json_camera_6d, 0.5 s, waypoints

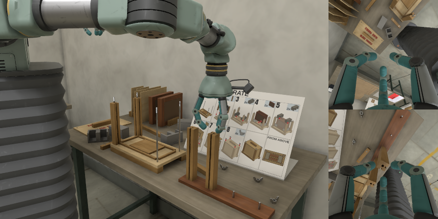R 146 47 745, 1 97 26, -69 19 -70, 41, tips 0 -29 146, 25 14 146, -24 14 146. L -311 -349 1140, 1 97 26, 44 23 -87, 34, tips 0 25 147, 22 -13 147, -22 -12 147. Base. Camera 1261, -1 -97 -26
{"right": {"position": [0.146, 0.047, 0.745], "rotation": [0.722, 0.177, -0.669, -0.692, 0.192, -0.696], "gripper": 0.041, "thumb": [0.000, -0.029, 0.146], "index": [0.025, 0.014, 0.146], "middle": [-0.024, 0.014, 0.146]}, "left": {"position": [-0.311, -0.349, 1.140], "rotation": [0.898, -0.120, 0.423, 0.440, 0.231, -0.868], "gripper": 0.034, "thumb": [0.000, 0.025, 0.147], "index": [0.022, -0.013, 0.147], "middle": [-0.022, -0.012, 0.147]}, "base": [0.000, 0.000, 0.000]}

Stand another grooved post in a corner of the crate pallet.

{"right": {"position": [0.147, 0.105, 0.762], "rotation": [0.722, 0.177, -0.669, -0.692, 0.192, -0.696], "gripper": 0.040, "thumb": [0.000, -0.029, 0.146], "index": [0.024, 0.013, 0.146], "middle": [-0.024, 0.015, 0.146]}, "left": {"position": [-0.311, -0.349, 1.140], "rotation": [0.898, -0.120, 0.423, 0.440, 0.231, -0.868], "gripper": 0.034, "thumb": [0.000, 0.025, 0.147], "index": [0.021, -0.012, 0.146], "middle": [-0.021, -0.013, 0.146]}, "base": [0.000, 0.000, -0.001]}
